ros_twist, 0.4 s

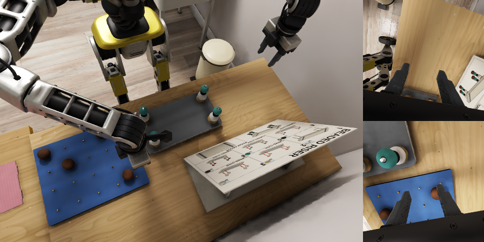R 507 -163 95, -1 0 -100, 100 0 -1, 48. L 377 370 175, 0 0 -100, 100 4 0, 53. Base. Camera 682 -173 740, -32 26 -91, 42 90 11

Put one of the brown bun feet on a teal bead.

right_twist: {linear: {x: 0.059, y: -0.110, z: -0.078}, angular: {x: 0.00, y: -0.01, z: -0.02}}
right_gripper: {position: 0.049}
left_twist: {linear: {x: 0.000, y: 0.000, z: 0.000}, angular: {x: 0.00, y: 0.00, z: 0.00}}
left_gripper: {position: 0.053}
cmd_vel: {linear: {x: 0.000, y: 0.000}, angular: {z: 0.000}}
